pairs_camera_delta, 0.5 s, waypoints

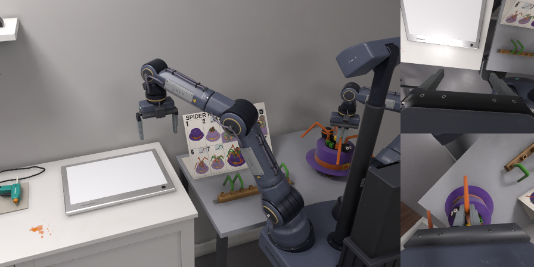R 608 28 1632, 0 87 49, -97 -13 23, 11. L -145 -4 1308, 0 87 49, 93 -19 33, 110. Base. Camera 1048, 0 -87 -50

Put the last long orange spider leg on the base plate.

R: position x=+0 y=+0 z=+0 rotation rx=+0.0 ry=+0.1 rz=-0.1 grip=+15 | L: position x=+0 y=+0 z=+0 | base forward=+0 left=+0 turn_left=+0.0
